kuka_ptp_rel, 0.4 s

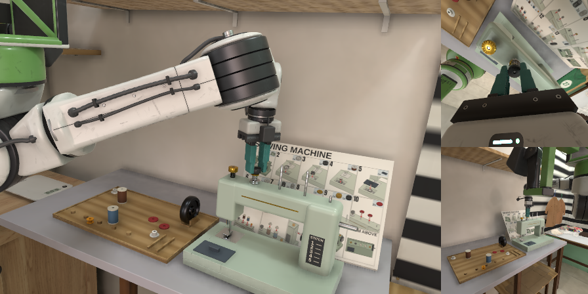R joints 58 111 -94 100 110 -82 159, 862 -133 255, 0 0 -100, 88 -48 0, 26. Torso joints 417. Base. Camera 126 -556 540, 78 57 -27, 60 -79 6

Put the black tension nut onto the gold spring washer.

PTP_REL {A1 0.10, A2 -0.04, A3 0.04, A4 0.05, A5 -0.04, A6 -0.02, A7 0.13}
GRIP(40.8)
